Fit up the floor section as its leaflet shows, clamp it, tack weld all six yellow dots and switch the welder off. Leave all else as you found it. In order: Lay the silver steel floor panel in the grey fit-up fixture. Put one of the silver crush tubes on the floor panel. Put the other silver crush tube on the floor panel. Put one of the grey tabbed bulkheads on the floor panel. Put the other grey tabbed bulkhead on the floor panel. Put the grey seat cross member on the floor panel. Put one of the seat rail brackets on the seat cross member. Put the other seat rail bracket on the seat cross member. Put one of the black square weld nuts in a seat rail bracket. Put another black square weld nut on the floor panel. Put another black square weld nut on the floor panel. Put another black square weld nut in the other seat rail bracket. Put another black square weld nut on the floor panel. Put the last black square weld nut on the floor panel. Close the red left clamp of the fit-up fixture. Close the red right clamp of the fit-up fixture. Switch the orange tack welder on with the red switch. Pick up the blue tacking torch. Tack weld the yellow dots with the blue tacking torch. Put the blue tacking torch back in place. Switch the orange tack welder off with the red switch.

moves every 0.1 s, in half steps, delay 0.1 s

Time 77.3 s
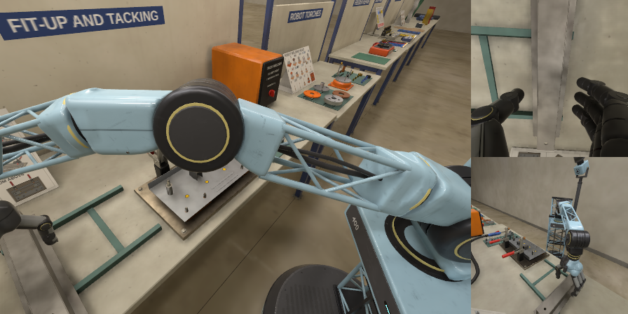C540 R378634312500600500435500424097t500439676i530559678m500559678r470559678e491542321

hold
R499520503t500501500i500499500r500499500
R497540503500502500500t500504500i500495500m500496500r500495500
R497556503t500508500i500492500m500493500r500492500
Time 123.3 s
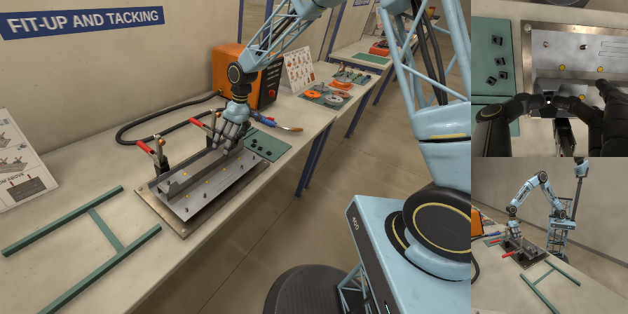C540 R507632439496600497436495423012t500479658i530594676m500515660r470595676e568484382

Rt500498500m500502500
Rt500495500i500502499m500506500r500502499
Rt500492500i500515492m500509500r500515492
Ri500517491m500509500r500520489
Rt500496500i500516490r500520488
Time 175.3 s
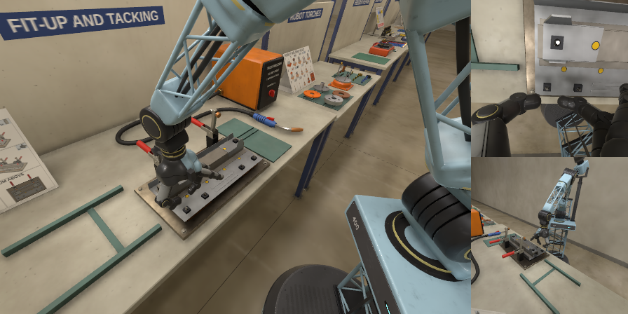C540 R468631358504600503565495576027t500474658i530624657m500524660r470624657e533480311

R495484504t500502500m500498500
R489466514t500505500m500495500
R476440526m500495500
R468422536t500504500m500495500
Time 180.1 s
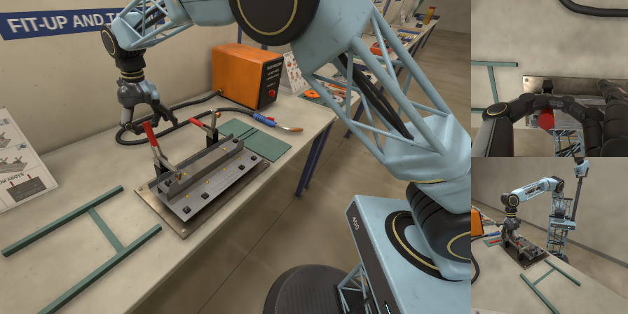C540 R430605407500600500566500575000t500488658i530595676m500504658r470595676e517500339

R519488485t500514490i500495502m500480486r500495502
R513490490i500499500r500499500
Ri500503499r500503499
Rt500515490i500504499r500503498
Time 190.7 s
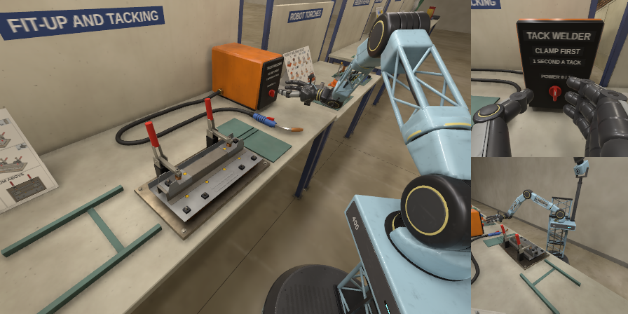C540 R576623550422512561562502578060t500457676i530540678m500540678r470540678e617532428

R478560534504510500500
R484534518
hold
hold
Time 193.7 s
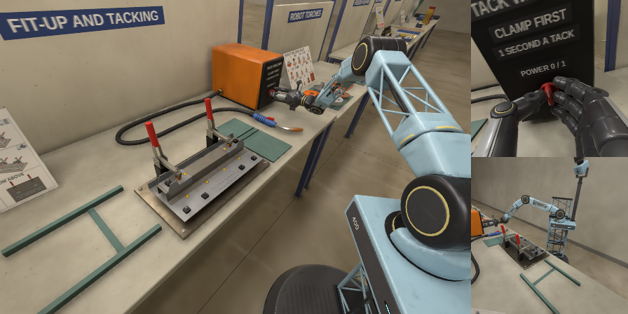C540 R566631560425511565563543565010t500483675i530514677m500516677r470513677e616544432

R502500499432510559500t500507498
R500502500432510559500m500495499
R500502500432510559500t500508497i500498499m500494498r500498499
R500502500432510559500t500509497m500493498
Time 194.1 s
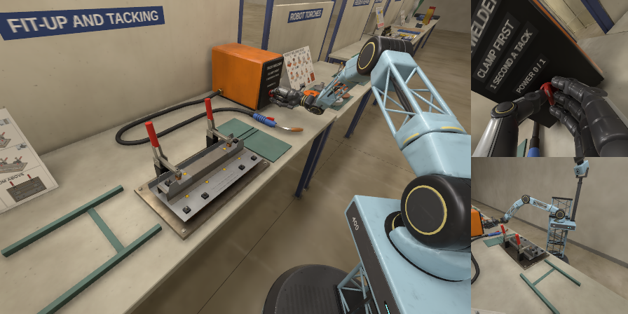C540 R566631560425510565538588530009t500484675i530512677m500517678r470511676e621544432

R500502500432510559500i500498499m500492497r500498499
R500504500434510558500t500510496i500498500r500498500
R500504500441508550500t500510496i500498500m500491497r500498500e514502498
R498504501454506538500t500511496i500498500m500490497r500498500
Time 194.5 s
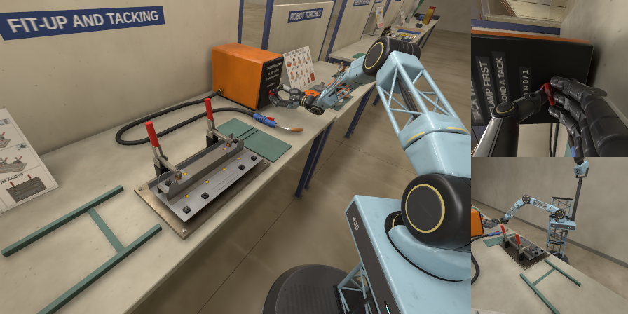C540 R566631560425509565498599484008t500485674i530509676m500517678r470509675e626545431

R497504499470504522500t500512495i500498499r500498499
R497506499487502510500t500512495i500497499m500488496r500498499
R497506499496500502500t500513494r500497499
Rm500487495
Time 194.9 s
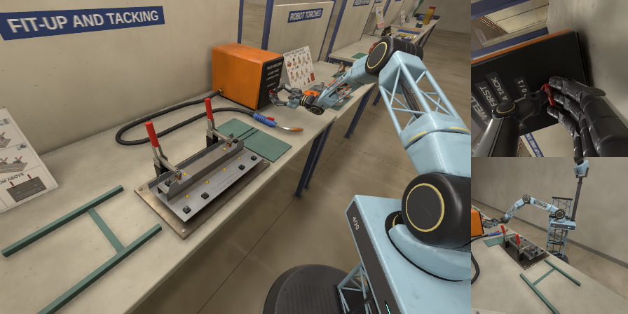C540 R566631560425509565483593467008t500486674i530507675m500517678r470507675e627545431

Rt500514494i500498500
R497506499502500495500t500510496i500499500m500490497
R497506499519498483500t500503499i500500499m500497499r500501500
R499506498531494471500t500499500i500501500m500501500
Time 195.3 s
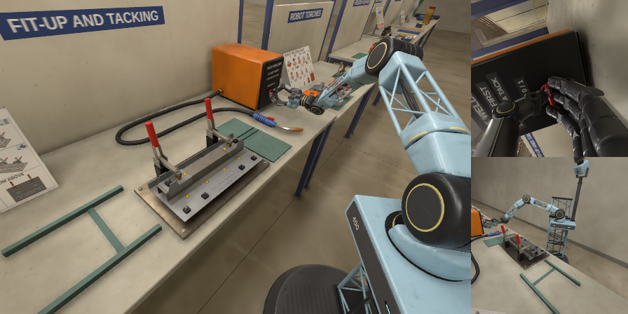C540 R566631560425510565485594469008t500486674i530505675m500517678r470505674e626545431

R501506497530494474500i500502500r500502500
R502504495521496479500t500500499m500502500r500502500
R507504490519498483500t500500499i500502500m500502500r500502500
R515500485517498484500t500498499i500504500m500504500r500504500
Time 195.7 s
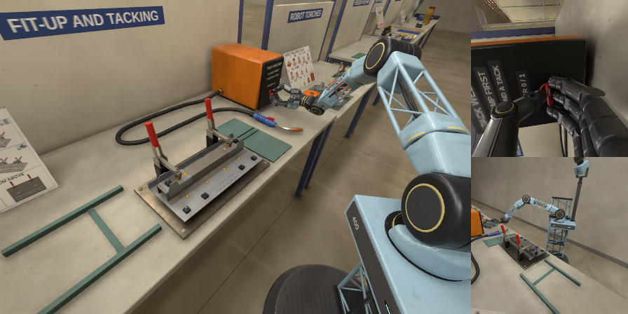C540 R566631560425510565502599487012t500483675i530507675m500518678r470507674e625545431

R525500478t500493500i500512502m500507500r500511502
R532498475t500488500i500517502m500509500r500516503
R533498472502500499500t500486501i500517502m500510500r500517503
R530500474t500487501i500515502m500511500r500516502
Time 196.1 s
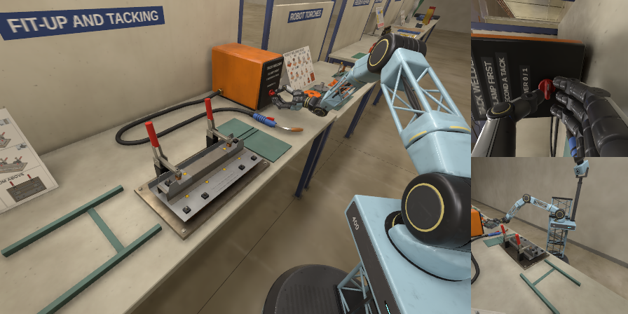C540 R572631555425511565508599493028t500474675i530521677m500526678r470519676e629541430

R519500483t500488501i500513501m500511500r500515501
Rt500488501i500513501m500511500r500514501
Rt500492500m500507500r500509500
Ri500505500m500503500
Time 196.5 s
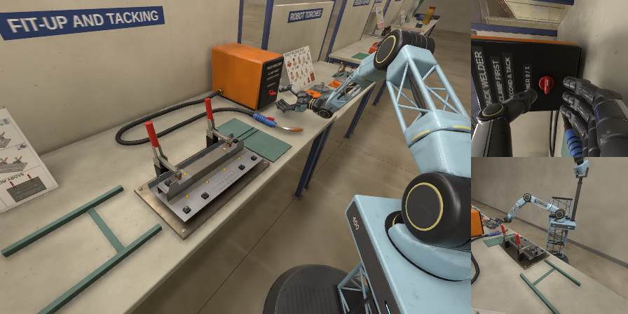C540 R575631553425510565508599493055t500460676i530537678m500539678r470538678e630540429

hold
hold
hold
Rt500484500i500490500m500489500r500490500
Rt500478500i500491501m500488499r500492501
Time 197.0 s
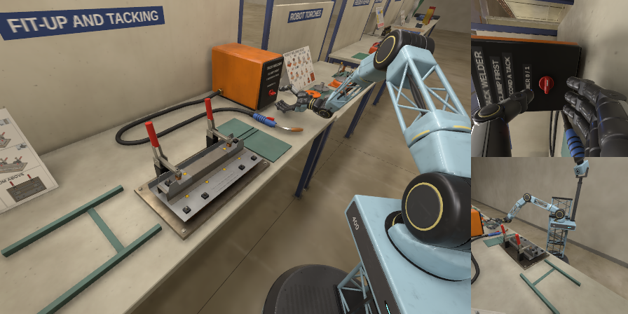C540 R575631553425510565508599493060t500455676i530539678m500538678r470538678e630540429

Ri500491501m500485497r500492501
Ri500490500m500485496r500491501
Ri500489499m500486496r500490500
Ri500491499m500486495r500490499
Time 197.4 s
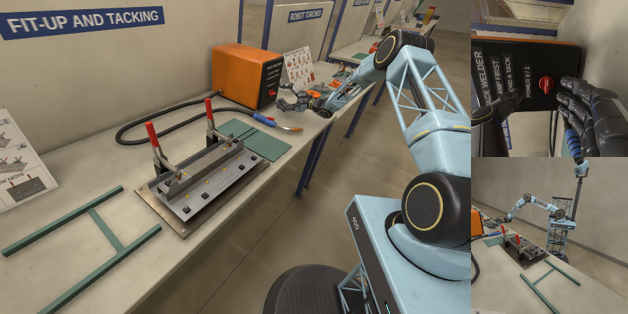C540 R575631553425510565508599493059t500436676i530525679m500519675r470526679e630540429

Rm500486494r500494499
Rm500487494
Rm500487493
Rm500488493
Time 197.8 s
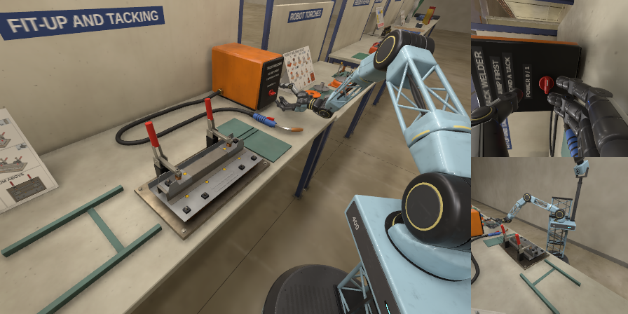C540 R575631553425510565508599493044t500436676i530521678m500503667r470521678e630540429

Rm500488492
Rm500488492
Rm500489491
R498498496499496498500m500489491
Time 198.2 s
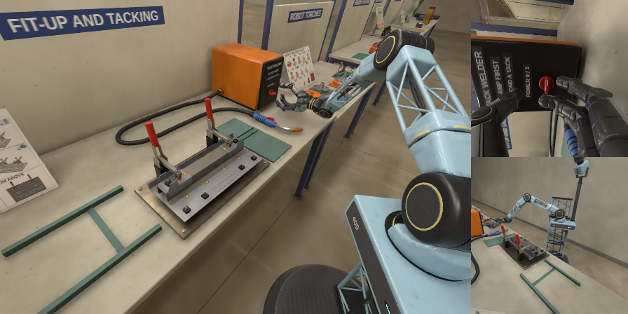C540 R575631553425510565508599493029t500436676i530521678m500488657r470521678e630540429

R497494493499488494500m500490490
R493490485500476485500m500491490
R488490479499462474500m500493491
R484492474499452463500m500495493e455492503
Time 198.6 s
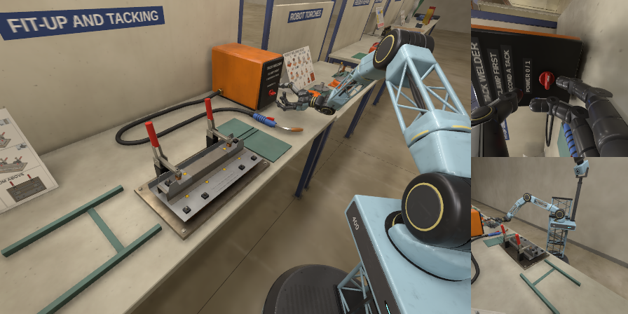C540 R573630550417518553518598495017t500436676i530521678m500477645r470521678e628538429

R482494469499446454500m500497494
R478494466500444452500m500499495
R477494464499444450500m500499495
R476494465499442450500m500500495
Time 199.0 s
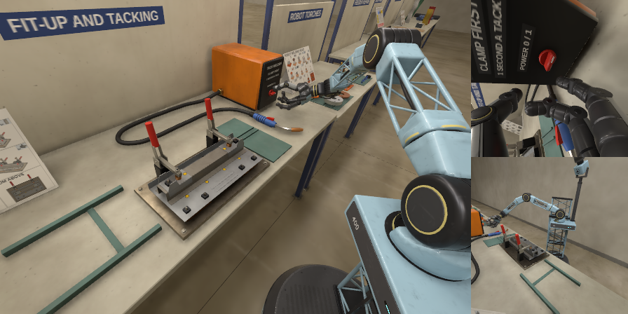C540 R570630542414546522548587508015t500436676i530521678m500474638r470521678e617538430

R473494464499442450500m500500495
R473496464502446446500m500500495
R471496460510452443500m500500495
R469492459515454441500m500500495
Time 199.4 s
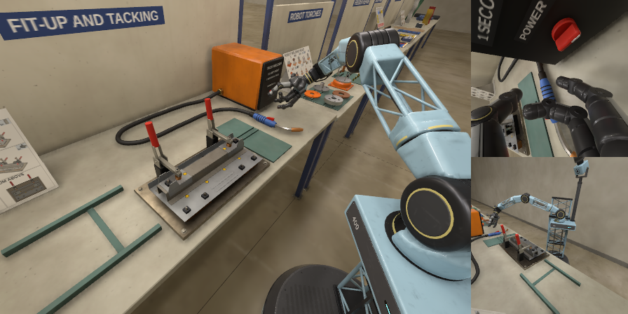C540 R565630534433574495569565532015t500436676i530520678m500474631r470521678e602538430

R470492457519456439500m500500495
R469496459519456439500m500500495
R468498457519456439500m500500495
R470516458518460442500m500501495
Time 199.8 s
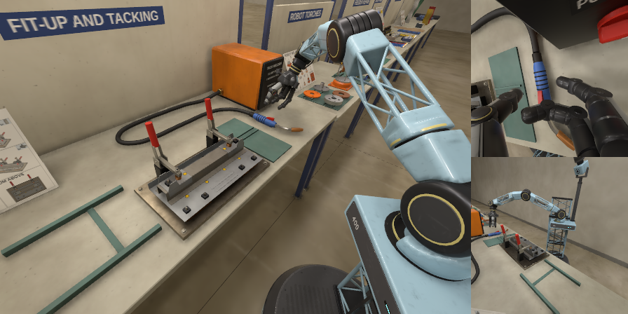C540 R560630526470595492575529560015t500436676i530520678m500474625r470521678e580528422

R475542463518466448500m500501495e377486450
R481558471515474460500m500501496e400504462
R487552482510484474500e433510477
R496534491504492485500
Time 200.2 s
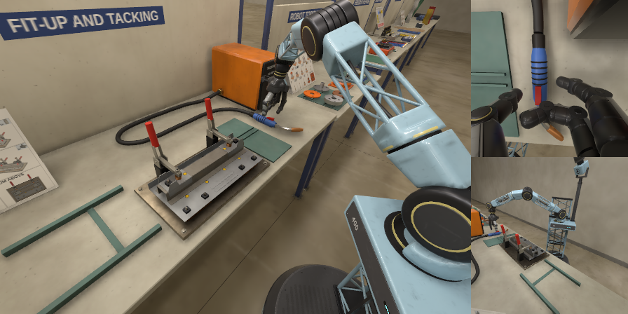C540 R557639520497600499567503575016t500436676i530520678m500475619r470521678e561526414

hold
hold
hold
hold
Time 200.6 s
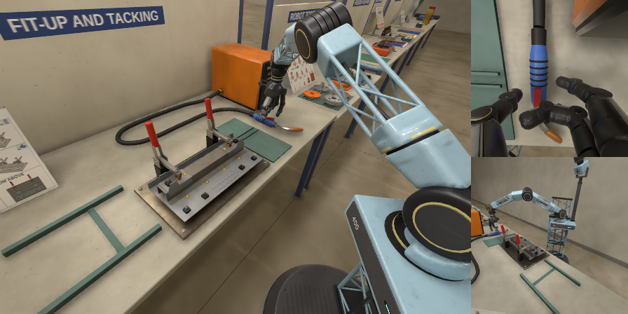C540 R557641520500600499566500575016t500436676i530520678m500475619r470521678e559527414

hold
R497512499
R497524497500498500500
R497536497
R499538498
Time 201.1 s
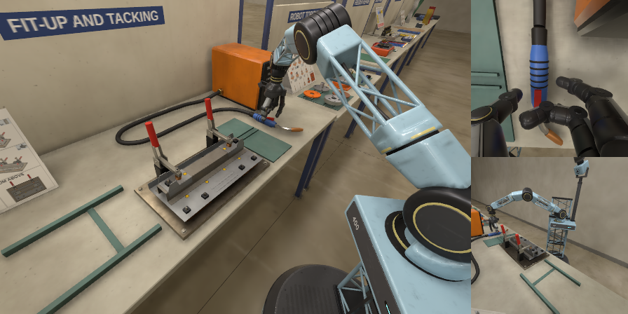C540 R556644520500600499565500576016t500436676i530520678m500475619r470521678e559529415

R502534499
R500530500
R500520500
R500512500
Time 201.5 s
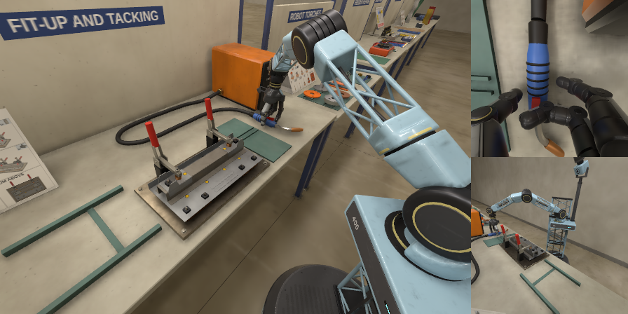C540 R556651520500600499565501576016t500436676i530520678m500475619r470521678e558533416

hold
hold
hold
Rt500525500i500486495r500486495
Rt500523501
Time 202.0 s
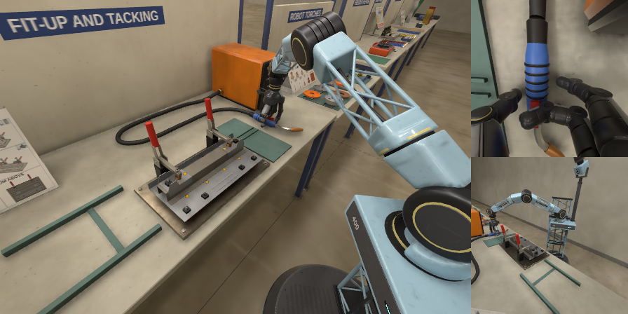C540 R556652520500600499565500576015t500436676i530520678m500475619r470520678e558533416

Rt500522500i500486494r500486494
Rt500520499i500487493r500487493
Rt500521498i500487493r500487493
Rt500521498r500487493
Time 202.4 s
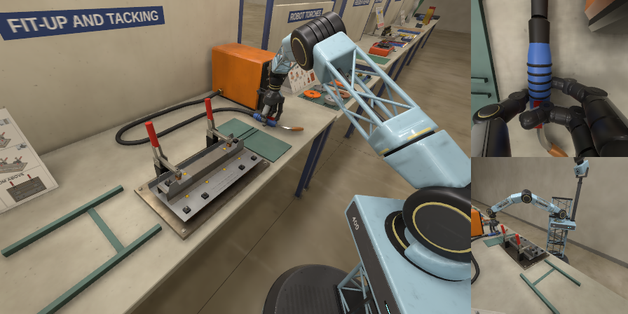C540 R556652520500600499565500576000t500454677i530508673m500475619r470508673e558533416

hold
Ri500487493m500499500
hold
hold
R498484496501500497500
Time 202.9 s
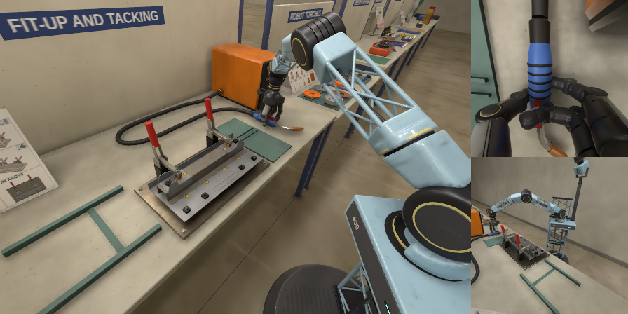C540 R556652520500600499565501576000t500455678i530508673m500474619r470508673e559533416

R493464490498500496500
R482438475496500495500m500501500
R471418460495502494500
R456416441494502492500
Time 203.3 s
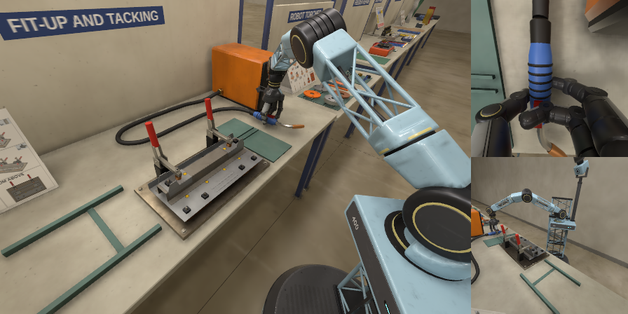C540 R554645517503600497565500576000t500455678i530509674m500475619r470508673e555527412

R447420425492500493500
R441426417i500485492
R440426415495498498500r500488494
R440424415497498503500
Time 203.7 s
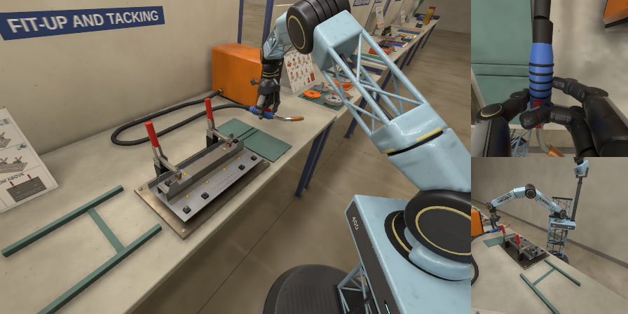C540 R544630502507600494566500575000t500455678i530510674m500475619r470508673e548514399

R443424416500498511500
R445422417504498518500
R445420417506498524500
R444422420509498529500
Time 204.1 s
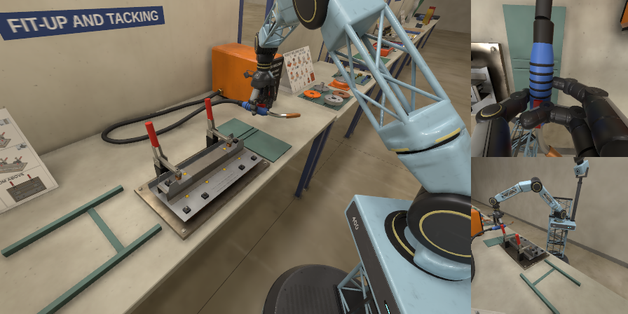C540 R533616486500600496566503575000t500455678i530510674m500475619r470507672e549496383

R450424422512496532500e549408414
R450428422514492537500e555414416
R447434421514490542500
R445442422514488546500
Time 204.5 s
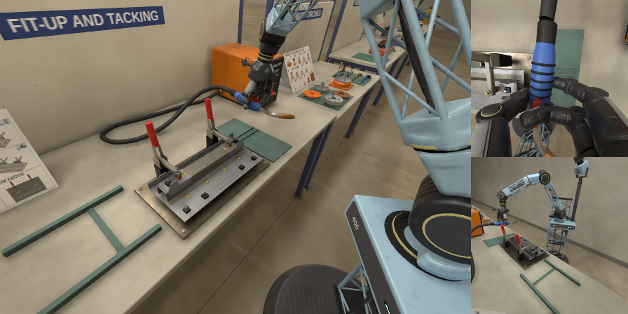C540 R522602470478598505564510577000t500455678i530511674m500475619r470506671e560478365

R442448419516486550500
R440460415516482550500
R437472414515480548500
R439486418511478545500
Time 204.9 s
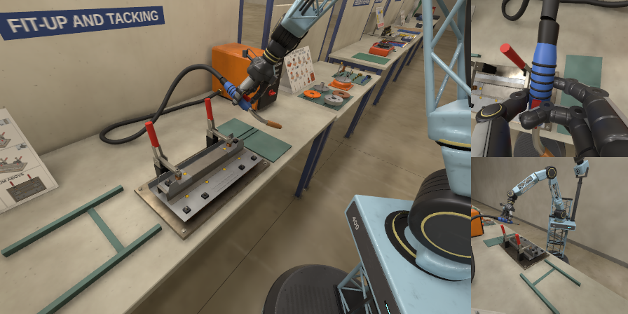C540 R509593454448585513552519583000t500454678i530510673m500475619r470505671e576467355

R438498420511476543500
R439504422510476542500
R439506422510476542500
R445516430507478536500
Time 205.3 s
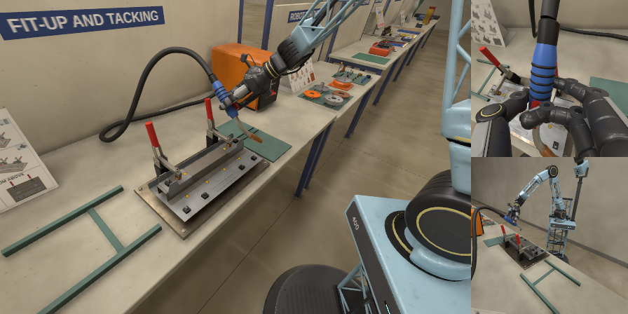C540 R496592437425566511534524591000t500454678i530510673m500475619r470505671e581466355

R454528442506482532500
R470536463503486523500
R486538482
R498526495
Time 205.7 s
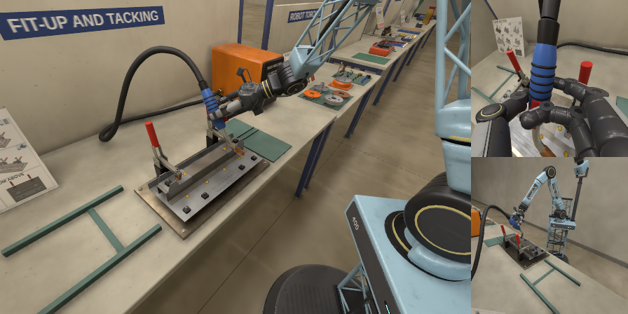C540 R488598427414551505521525594000t500454679i530510673m500475619r470505671e577470363

R501512497499496503500
hold
hold
hold
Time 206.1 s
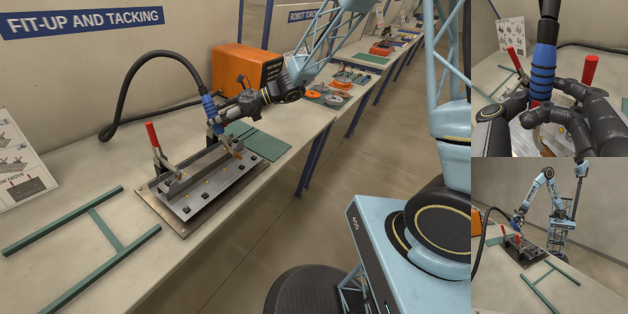C540 R488601427413550505520526595000t500454679i530510673m500475619r470505671e576471365

hold
R495498504501490502500
R491498509499482503500
R490500513500480504500
R492500512500482504500
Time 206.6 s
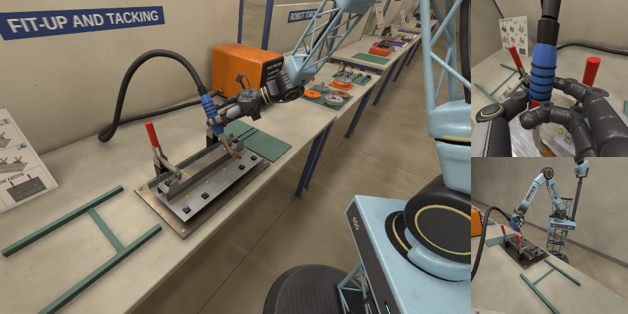C540 R487601428413549499513526596000t500454679i530509673m500475619r470505671e575473368

R496500506500486504500
hold
hold
R501496497500498500500
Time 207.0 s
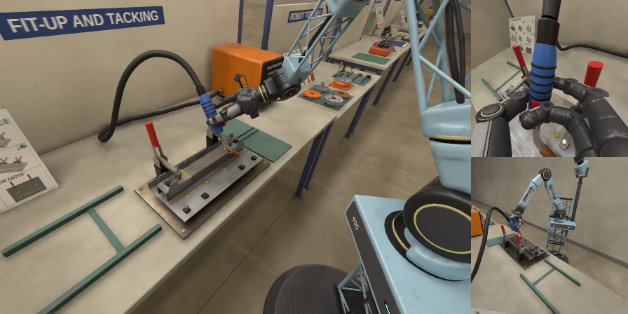C540 R486601429412548493506526596000t500454679i530509673m500475619r470505671e574475371

hold
hold
R499502498
R501506497
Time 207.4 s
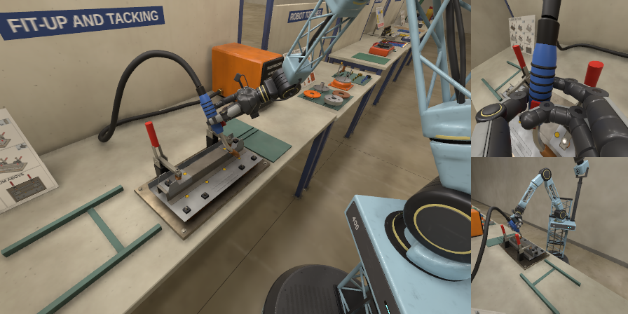C540 R486601429413548493507526596000t500454679i530509673m500475619r470505671e574475371

R503508497
R504506498
R502502499
hold
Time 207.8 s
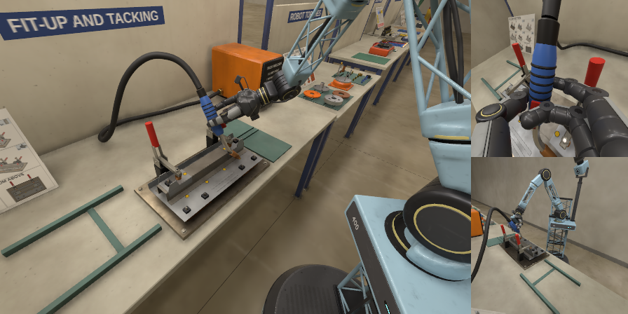C540 R487603429413548493507526596000t500454679i530509673m500475619r470505671e574476372

hold
hold
Rm500502507
hold
Rm500502507
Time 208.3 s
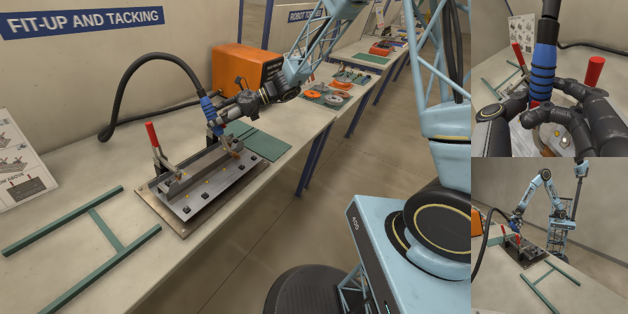C540 R486603429413548493507526596000t500454679i530509673m500476623r470505671e574476372

Rm500501505
Rm500500505
Rm500500505
hold
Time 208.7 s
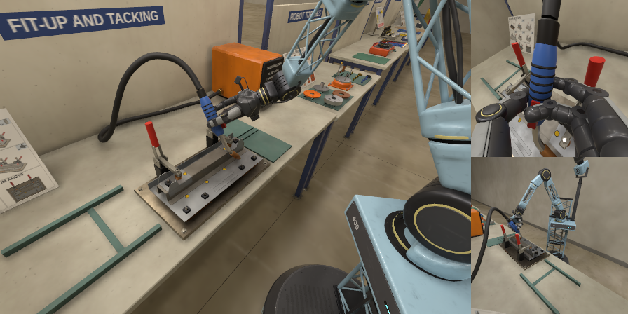C540 R486603429413548493507526596000t500454679i530509673m500477629r470505671e574476372

hold
hold
R499500498
hold
hold
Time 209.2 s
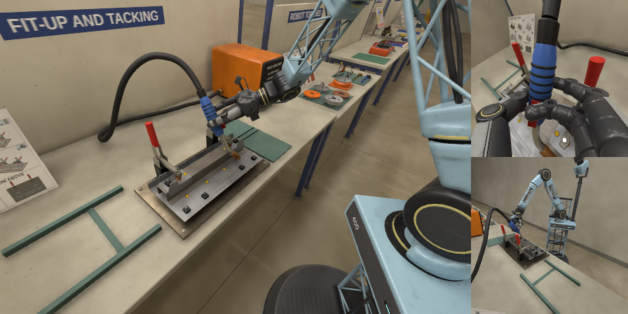C540 R486603429413548493507526596000t500454679i530509673m500477631r470505671e574476372

hold
hold
Rm500502506
Rm500504508
Rm500506509
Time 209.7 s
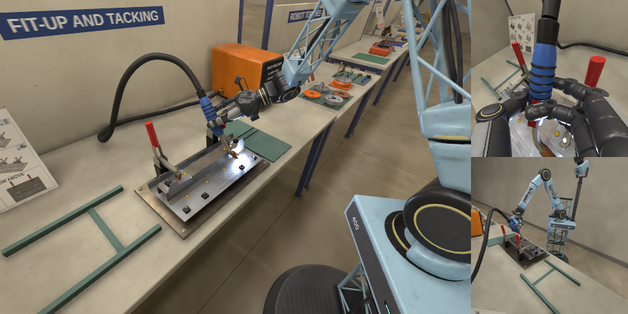C540 R486603429413548493507526596000t500454679i530509673m500477633r470505671e574476372

Rm500507510
Rm500507509
Rm500505508
hold
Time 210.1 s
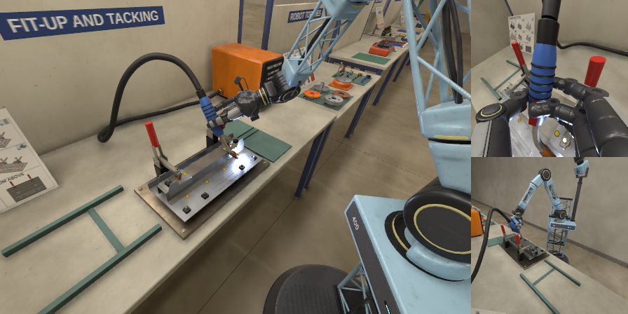C540 R486603429413548493507526596003t500454679i530509673m500480637r470505671e574476372

hold
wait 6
Rm500494490
hold
hold
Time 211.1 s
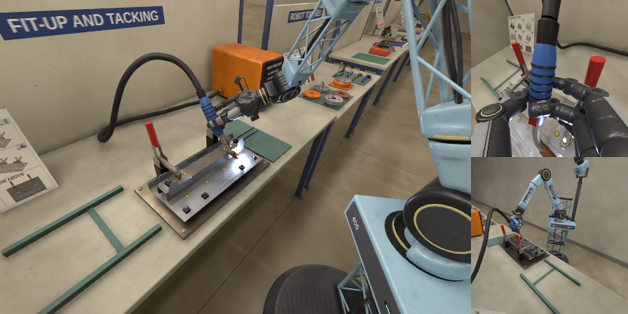C540 R486603429413548493507526596001t500453679i530509672m500478632r470505670e574476372

Rm500498499
Rm500498496
R500498500
hold
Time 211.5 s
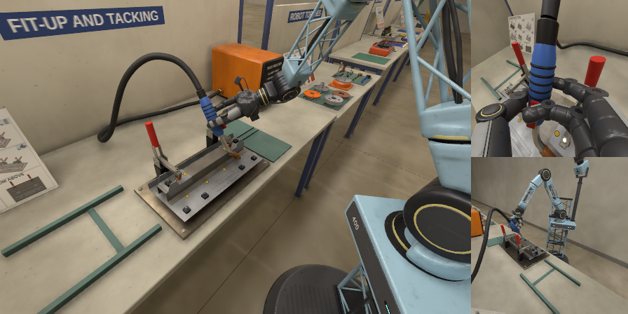C540 R486603429413548493507526596000t500454679i530509672m500474625r470505670e574476372

hold
hold
R498484495501498502500
R492470486502500504500
R477468462502504505500
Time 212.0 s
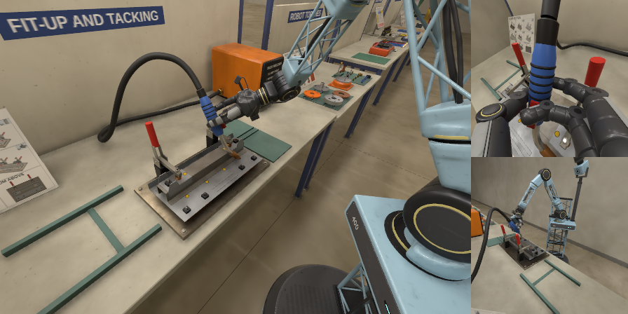C540 R486601428412548494507525596000t500454679i530509672m500473624r470505670e575475370

R463478442505506506500
R456488430505506506500
R456492432505506506500
R467498447503506507500
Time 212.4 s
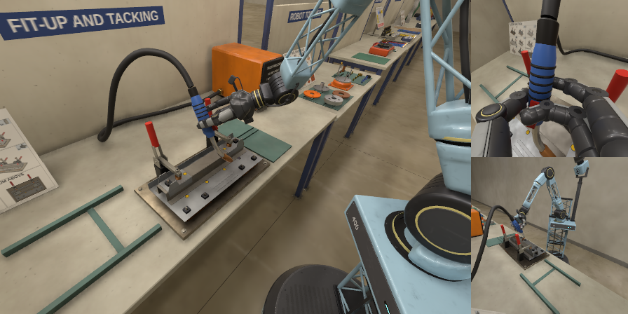C540 R478598416410544501512523597000t500454679i530509672m500473624r470505670e574471362

R477500462502504505500
R490502483
hold
R500498500499496503500
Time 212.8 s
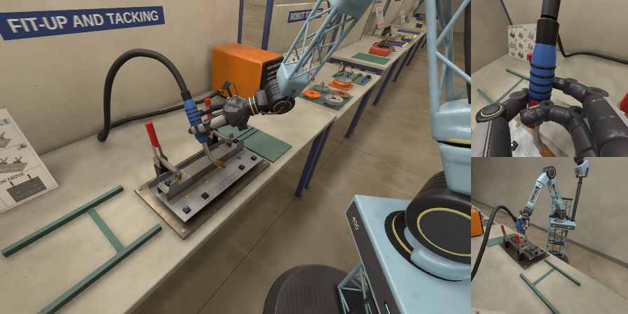C540 R475599411410543504514522597000t500454679i530509672m500473624r470505670e572470360

hold
hold
hold
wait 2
R498504501
